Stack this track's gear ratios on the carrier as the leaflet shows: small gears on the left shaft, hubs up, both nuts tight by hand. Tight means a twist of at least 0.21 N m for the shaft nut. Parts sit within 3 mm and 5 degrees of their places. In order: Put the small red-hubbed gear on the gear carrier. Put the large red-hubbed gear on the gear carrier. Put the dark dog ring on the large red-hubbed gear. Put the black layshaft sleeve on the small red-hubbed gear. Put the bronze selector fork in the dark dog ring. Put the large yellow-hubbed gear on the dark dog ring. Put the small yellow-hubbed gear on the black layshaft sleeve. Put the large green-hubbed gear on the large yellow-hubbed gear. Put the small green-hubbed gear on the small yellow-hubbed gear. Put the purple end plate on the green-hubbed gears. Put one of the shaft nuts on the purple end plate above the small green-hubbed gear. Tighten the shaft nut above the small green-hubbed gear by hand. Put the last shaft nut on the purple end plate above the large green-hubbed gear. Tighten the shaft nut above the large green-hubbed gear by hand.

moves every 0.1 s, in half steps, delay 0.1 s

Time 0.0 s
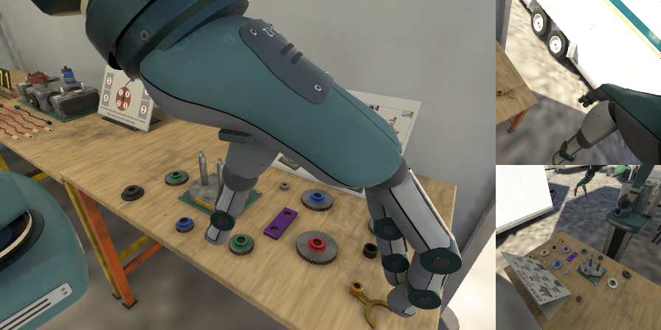C532 R508536281500600501594500466096t515488623i521606624m504606625e401454316

hold
Rm500498500
Ri498500500m500481499
Ri496500500m500456485
Ri495500500m501445462
Rm502460457
Ri498500500m502483470
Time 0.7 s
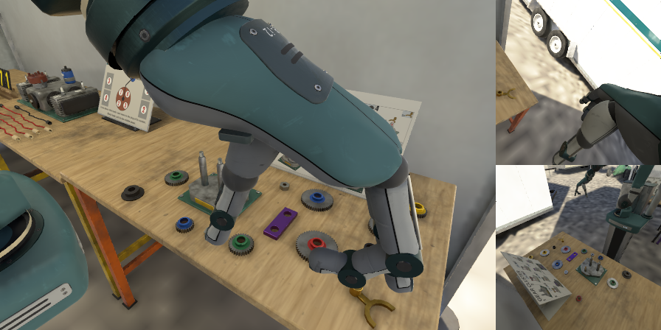C532 R508536281500600501594500466076t515488623i517605624m505552599e401454316

Rm501496488
Rm500499494
Rm500500495
hold
hold
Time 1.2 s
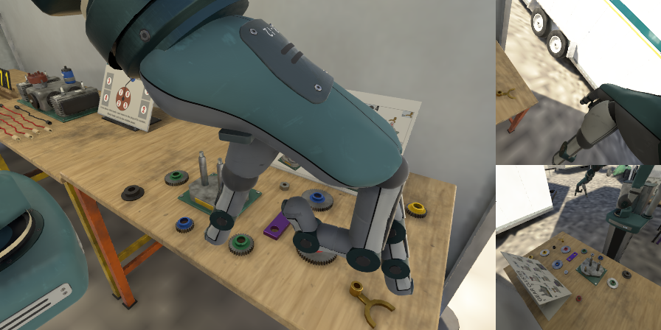C532 R508536281500600501594500466072t515488623i516605624m506543575e401454316

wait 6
R500502504500498500500t500501500i500499500
R502510525498490499500t500512501i500489501
R502516543496482500500t500514501i500487501
R502512534496486500500t500514501i500485501
R502504514498494499500t500513500i500486500
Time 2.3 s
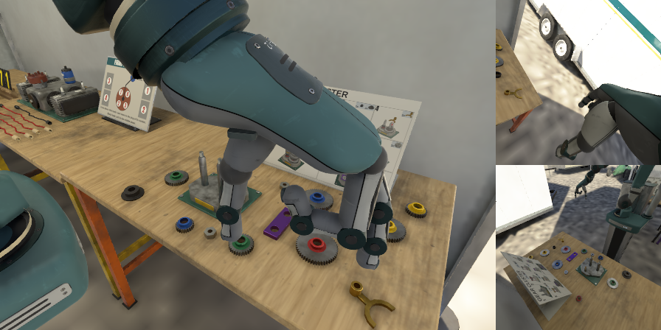C532 R509538287500600498597499474051t515502624i516591625m506543574e400455315

Rt500502500i500498500
Rt500513500i500488500m500500498
R499500502t500505500i500496500m500501500
Rm500500501
R503500503500498500500t500506499i500493499m500500501
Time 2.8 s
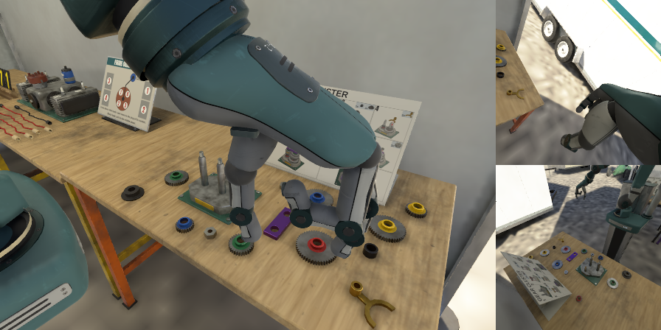C532 R509538288500600498597499475034t515513625i516579625m506544574e400455315

R512502521498490499500t500501500i499500500
R523504541496480500500t500499500
R532506559492472498500i500504500
R538508570491466496500
R539510579491464496500
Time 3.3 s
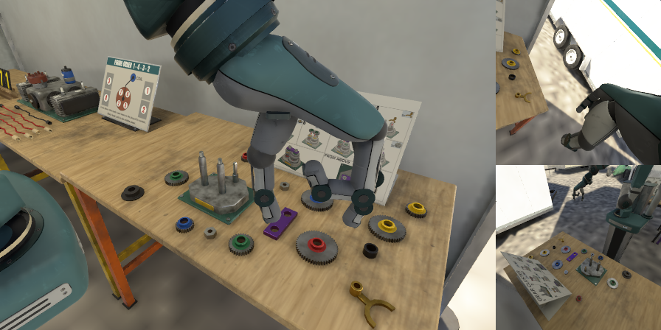C532 R515539299503600493600497495033t515513624i515580625m506544574e404454312

R536512585491464496500
R532516589492466494500
R526516591492466494500
R523518594492466494500
R519522597492464494500
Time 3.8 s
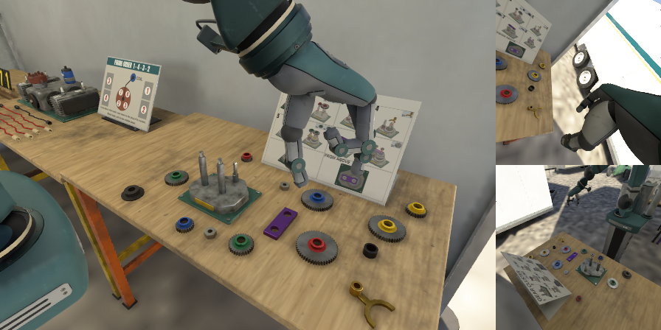C532 R524543320510598486596494528034t515513624i515580625m506544574e413453310

R514524599492464494500
R511526602493466492500
R505528604493466492500
R500532606493466492500
R496534606493466490500
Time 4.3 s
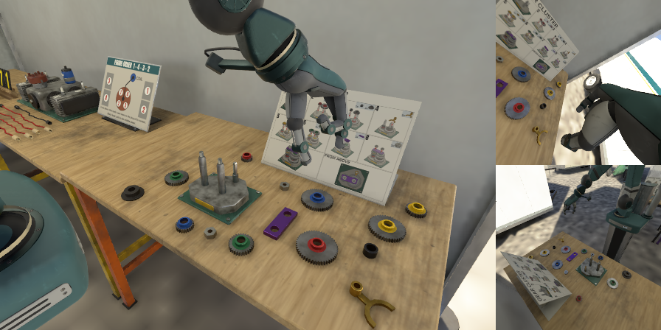C532 R527550343520596483583493555034t515513624i515580625m506544574e422453312

R491536606493466490500
R484538607494466493500
R480538605495466491500
R477540604495466491500
R471542601495468491500
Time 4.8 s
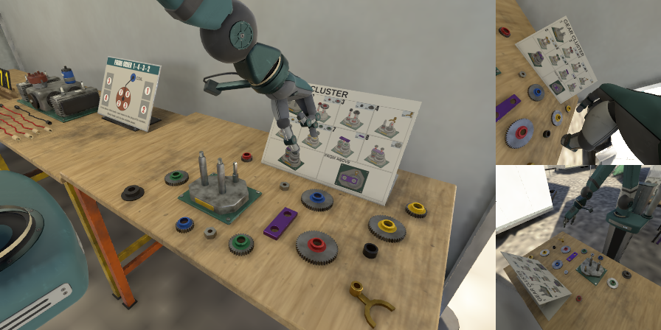C532 R525561372534593485558492581034t515513624i515580625m506544574e435456321

R468544600496468489500
R462546597496468489500
R459546595497470492500
R456546592497470492500
R452548590498470490500
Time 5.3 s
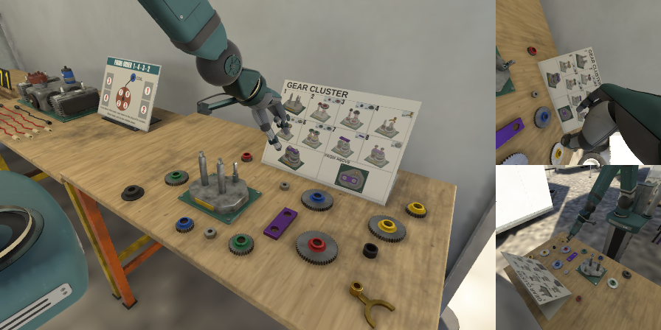C532 R516573397545589492532492594034t515513624i515580625m506544574e443461334

R452548586498472490500
R459540571499476493500
R467530553498482495500
R480516530
hold
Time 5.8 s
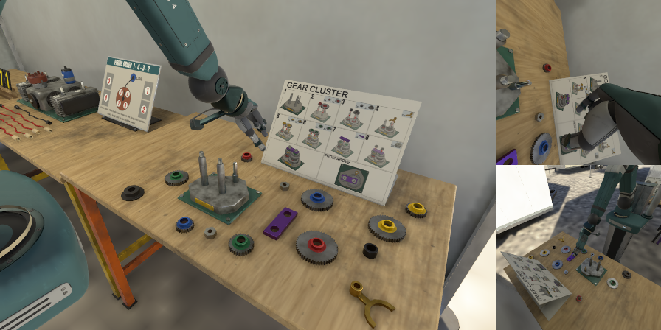C532 R508582413552586499514493599034t515513624i515580625m506544574e446466345

R497500503503500499500
hold
hold
R491498520499494497500
R485498542498486495500
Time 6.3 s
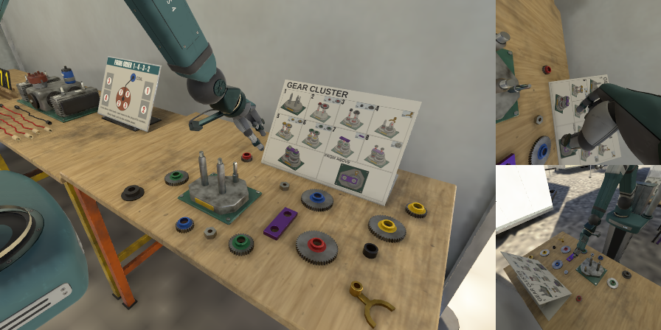C532 R507582415553585500512492599034t515513624i515580625m506544574e446466346

R478514563497482492500
R473532578498478490500
R471542583497476488500
R468542584499476488500
R465542585499478488500
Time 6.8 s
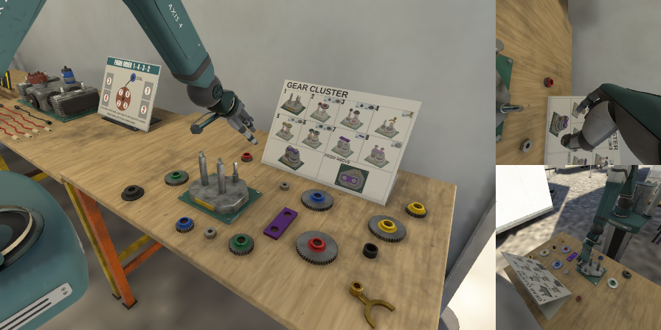C532 R502588433559580508494495600034t515513624i515580625m506544574e447473355

R464542584499478488500
R464542584500478487500
R464544583501478487500
R465552576501482489500
R467560566500484491500
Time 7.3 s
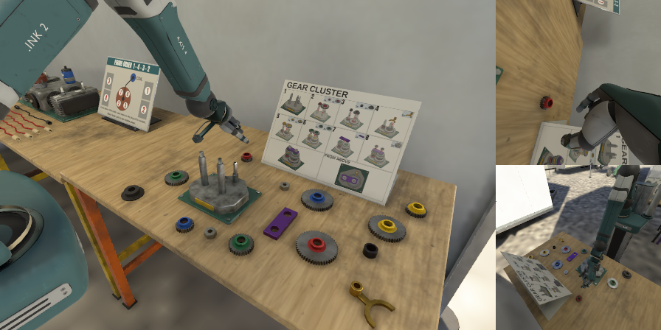C532 R493602458565573520472498596034t515513624i515580625m506544574e447490373

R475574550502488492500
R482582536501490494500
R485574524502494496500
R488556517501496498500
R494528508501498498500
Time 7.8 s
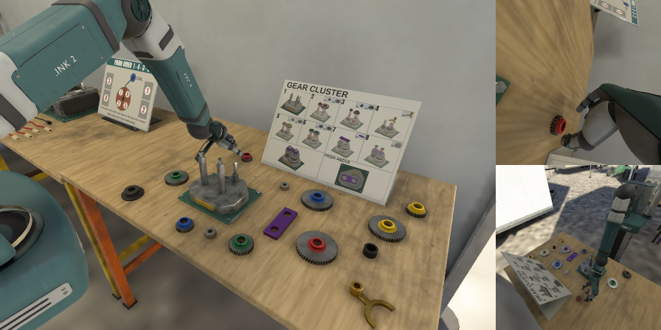C532 R489620467567570525465500594034t515513624i515580625m506544574e447507383

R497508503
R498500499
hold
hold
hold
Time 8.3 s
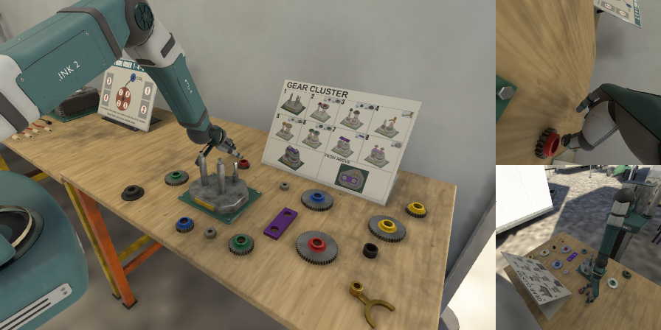C532 R488622468567570526464500593034t515513624i515580625m506544574e447508384

hold
hold
R502484496501506507500
R504470491500512515500
R507474485499516522500
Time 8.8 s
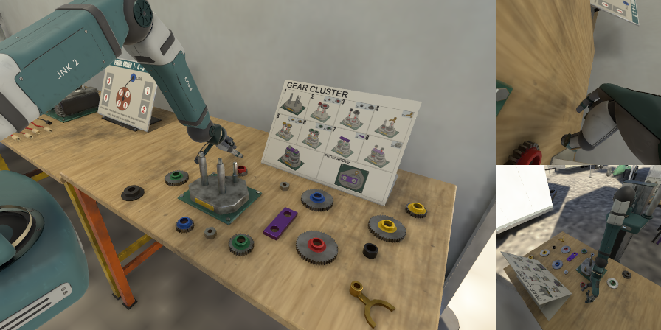C532 R488619467564573523468498595034t515513624i515580625m506544574e447505382

R508486482502520525500
R508492482501522527500
R508492482501524527500
R508494482501524527500
R510496483502524525500
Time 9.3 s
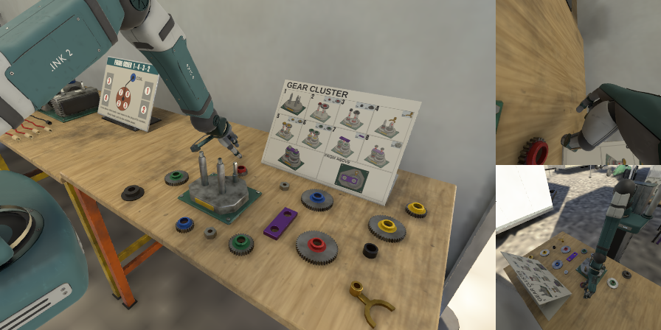C532 R490616461548587512490491599034t515513624i515580625m506544574e449500379

R510498483502524525500
R509498480500524524500
R509496480500524524500
R508498482502526525500
R508500482502526525500
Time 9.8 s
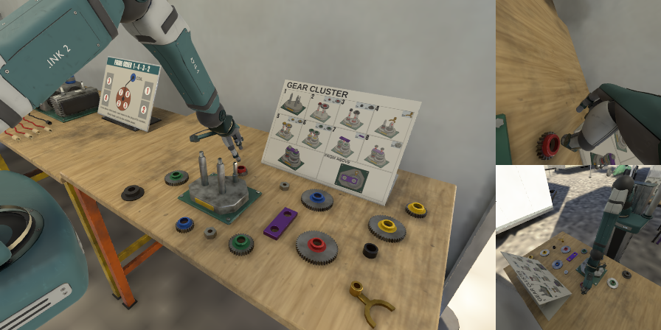C532 R491616456528596504516491598034t515513624i515580625m506544574e451497377

R509502480501526522500
R509502480501526522500
R509502480501526522500
R509504480501526522500
R508504482502526521500
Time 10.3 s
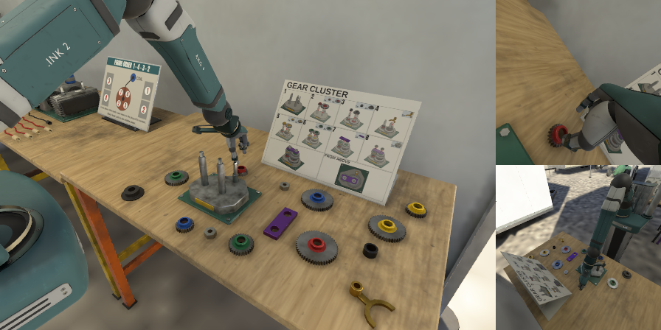C532 R493617451508600501542496591034t515513624i515580625m506544574e453496375

R507502484501522516500
R506502487500516513500
R503502493499508506500
R501500498499502502500
hold
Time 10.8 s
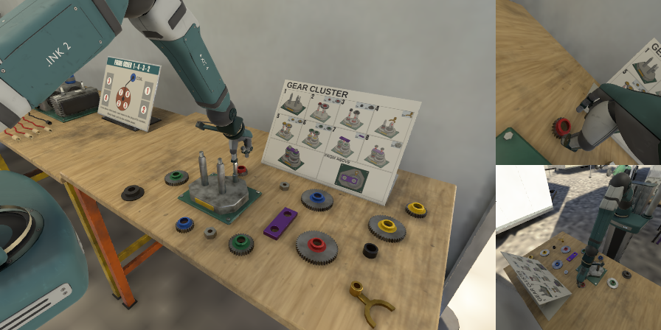C532 R493618448498600501553500585034t515513624i515580625m506544574e454496374

hold
R500518500
R500536500
R500542500
R498538499t500505500i500495500
R498530499t500506500m500500499
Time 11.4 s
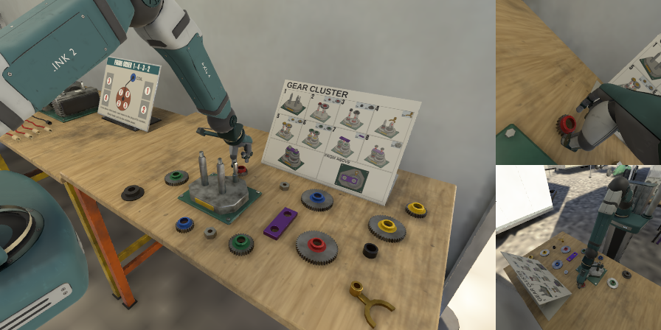C532 R493625448498600501553500585034t515513624i515580625m506544574e456501376

R500522500t500504500m500500499
R500512500t500506499i500494499
Rt500499500i500500501m500500501
Rt500507499i500494499m500500499
Rt501514498i502487498m500500497
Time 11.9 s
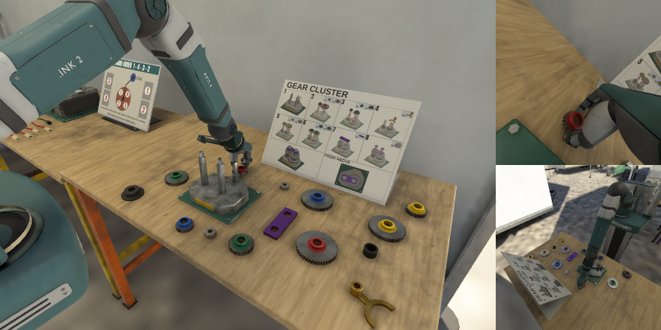C532 R493628448498600501553500585024t515519624i515573625m506544574e456504377

Rt501520496i502481496
Rm500500497
Rt501519495i502481495m500500497
Rm500500497
Rm500500497
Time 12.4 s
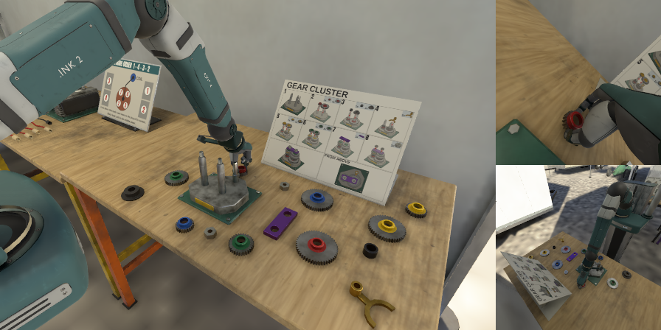C532 R493628448498600501553500585019t515523624i516571625m506544569e456504377

Rm500500497
hold
R500498500m500500497
R490486507500498500500
R475474517500494500500
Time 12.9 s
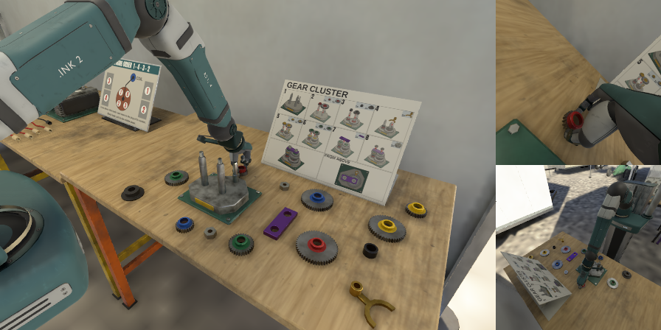C532 R492627449498600501552500585019t515523624i516571625m506544564e455503377

R455474530500490500500t502518496m500501499
R438482540500486500500
R430494547500486500500
R430502547500486500500
R441508537500488500500
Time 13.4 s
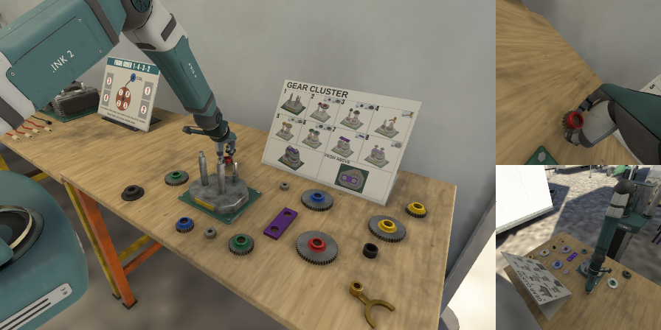C532 R477624459499600501542500591020t515523624i516571625m506545563e447502381

R457510527500492500500
R476510513
R489512504
R497512501
R500512500
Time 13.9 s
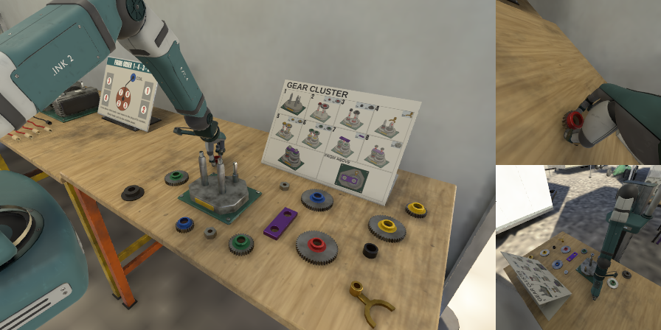C532 R471627463498600500538500592020t515523624i516571625m506545563e445505384

R500506500
hold
R500500500500500500500
hold
Rt502514497i501486497
Rt500505499i500495499
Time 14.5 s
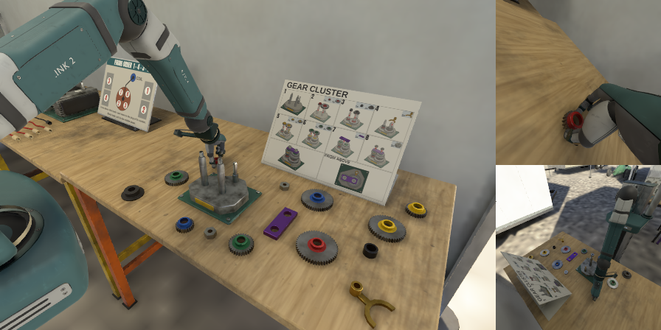C532 R471628463498600501538500592020t515523624i516571625m506545563e445506384

Rt500499500i500501500
Rt500498500i501502500
hold
R500498500t500499500
Rt500494500i500506500m500500501
Rt500493500i500507500m500499505
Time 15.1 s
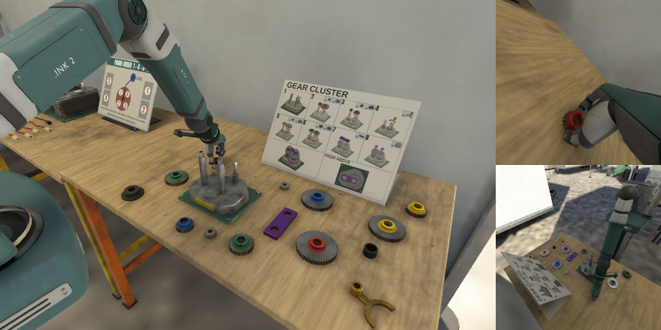C532 R471628463498600501538500592024t515520624i516574625m506545563e445506384

Ri499505500m500498507
Rm500499507
Rm500500506
Ri500501500
hold
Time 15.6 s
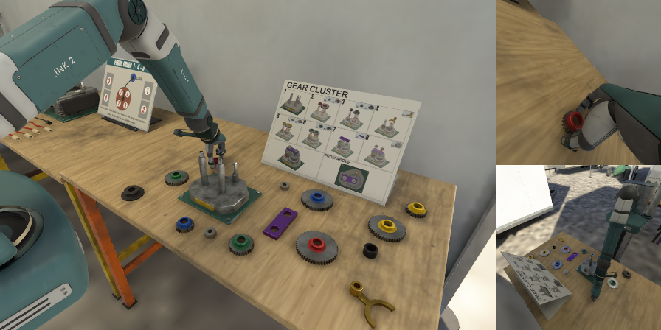C532 R471628463498600501538500592033t515513624i515580625m506543573e445506384

hold
Rm500500501
R499498497501498498500t500499500i500501500
R497482497501492494500
R495468498501486489500t500500501i500499500
R491470496503480484500t500501500i500499500
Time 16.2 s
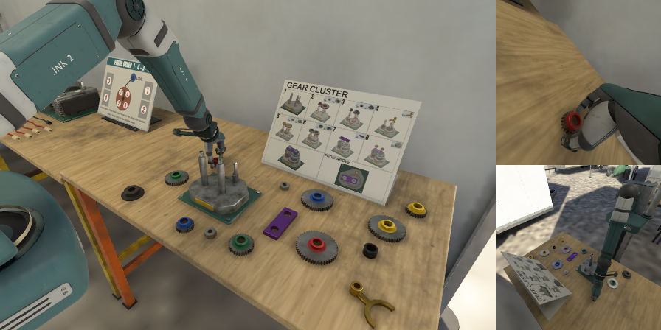C532 R470625462503600501533498594035t515513624i515581625m506543574e444503383

R488478497503474479500t500501500
R486484496502472477500
R489486495502474477500
R489492495504474477500
R487496494502474477500
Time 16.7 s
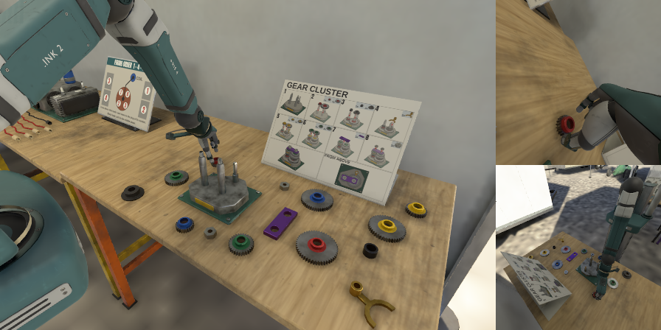C532 R468620461523597507507491599033t515514624i515580625m506543574e441498381

R487500494502476477500
R489502495503476475500
R488504492503476475500
R488504492503476475500
R490506493503476475500
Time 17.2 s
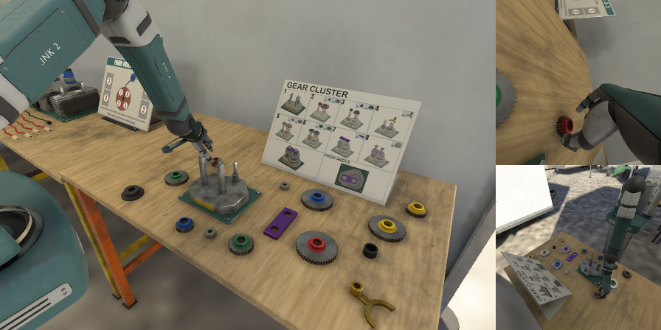C532 R466620460542589517482490598033t515514624i515580625m506543574e439498382

R490506493504476473500
R489506495504478473500
R489504495504478473500
R490506493502478472500
R490506493503480475500
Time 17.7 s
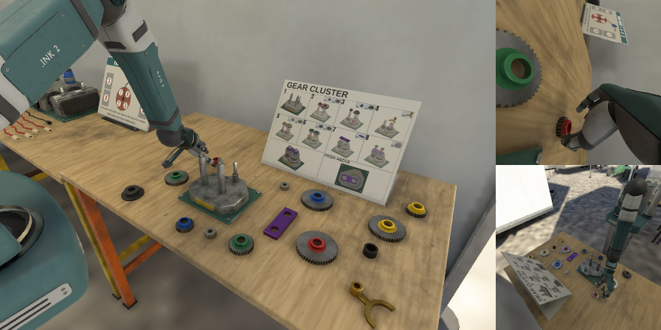C532 R464621459559575530459495591033t515514624i515580625m506543574e437500383

R492506494503484479500
R495504496501488483500
R497502497
R498500499502498496500
hold
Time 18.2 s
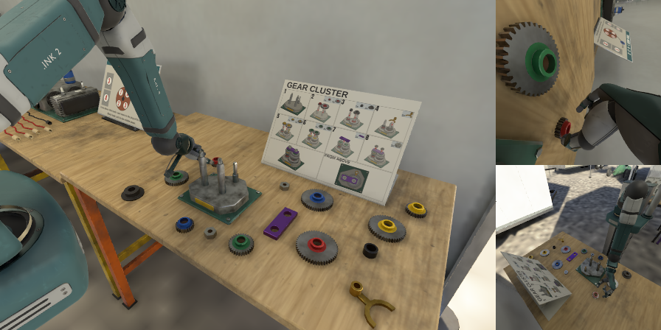C532 R462622458565567537451500587033t515514624i515580625m506543574e437501384

R500500500500500500500
R502502501
R515510507500502500500
R525518512500504500500
R528522515499504502500
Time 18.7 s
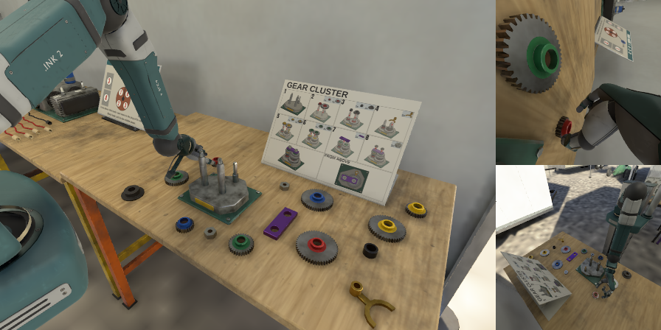C532 R465624460565567536452500588033t515514624i515580625m506543574e438504385

R526524514499504502500t500505500i500495500
R520524509500502500500m500500499
R511520505500502500500m500501500
R505510502t500506499i500494499m500500499
Rt500499500i500499500m500500501
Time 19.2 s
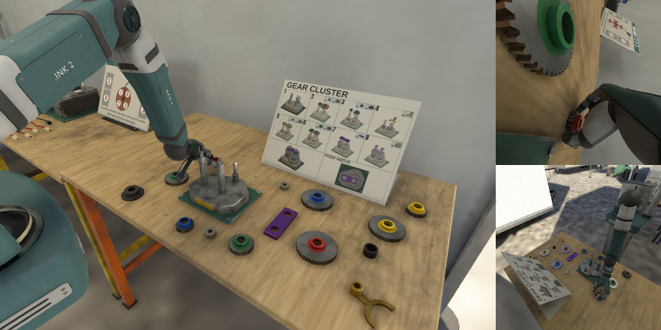C532 R470629462566567534454500589025t515519624i515574625m506544574e440509387

Rt501499500i500501500
Rt501503500i500497500
hold
Rt501505500
Rt501500500i500501500
Rt501507499i501494499m500500498
Rt502514497i502486497m500500497
Rt502519496i502481496m500500497
Rt502515497i502485497m500500497
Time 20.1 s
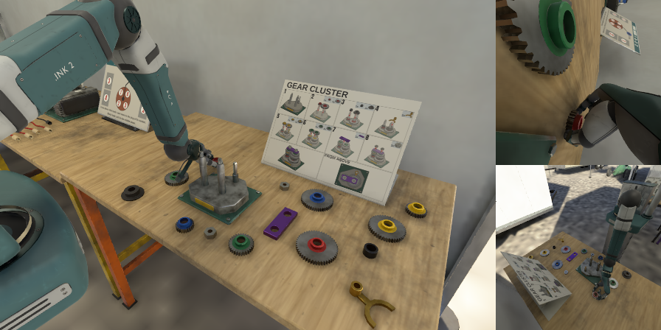C532 R470629462566567534454500589020t515522624i515571625m506543572e440509387

Rt501510498i501491498m500500497
Rt501508499i501493499m500500497
Rt501510498i501491498m500500497
R500500500t501508499i501492499m500500497
R500490500m500500497e500490500
